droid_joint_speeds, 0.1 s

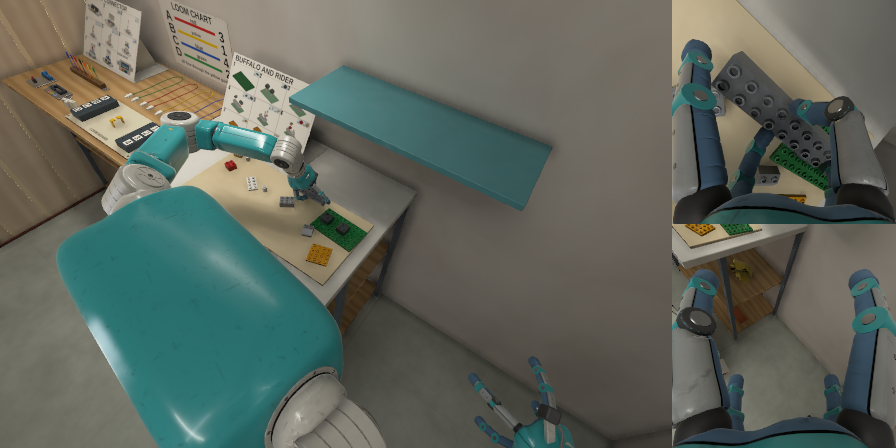R joints -11 43 53 126 107 -94 85, 301 -428 230, 57 65 -50, 50 -76 -42, 126, tips 0 -73 123, 72 0 123, 0 72 123, -72 0 123. L joints 54 62 -55 117 -125 81 71, 487 270 81, 40 1 -92, 91 11 40, 25, tips 0 16 122, 78 0 122, 0 -22 122, -76 0 122. Torso joints 403. Base. Camera -31 -290 827, 49 41 -76, 70 -71 7

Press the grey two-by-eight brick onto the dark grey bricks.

[0.00, 0.00, 0.01, 0.01, 0.00, 0.00, 0.00, 0.00, 0.000, 0.000, 0.000, 0.000, 0.000, 0.000, 0.000, 0.000, 0.000, 0.000, 0.000, 0.000, 0.58, -0.96, -0.16, -0.94, 0.72, 0.77, 0.03, 0.92, 0.000, 0.000, 0.000, 0.000, 0.000, 0.000, 0.000, 0.000, 0.000, 0.000, 0.000, 0.000, 0.000, 0.000, 0.000, 0.00]
